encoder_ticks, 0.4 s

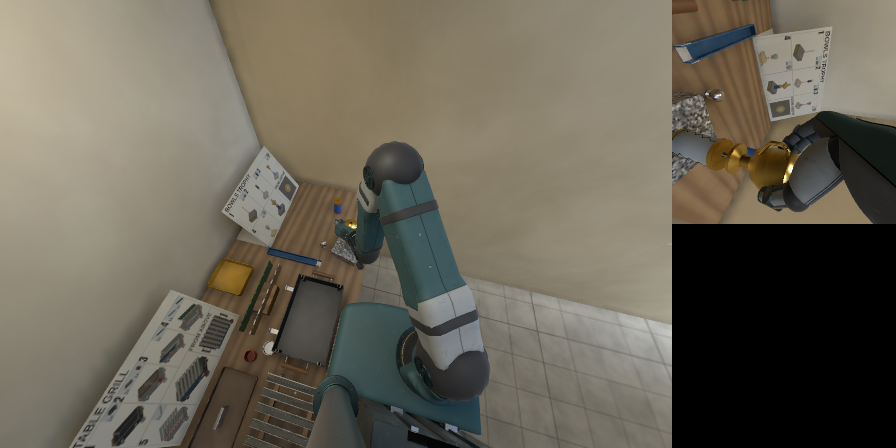R joints -34 54 131 -62 -62, 475 256 235, 73 -14 -67, 19 98 0, 48, tips 16 13 124, 21 75 125, 4 77 125. Torso joints 869. Camera 7 191 1026, 51 13 -85, 26 -97 0
1658,2659,3536,1340,1348,48,16,13,124,21,75,125,4,77,125,869

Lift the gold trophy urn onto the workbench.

1650,2442,3607,1486,1348,33,18,47,116,20,52,119,4,64,121,869
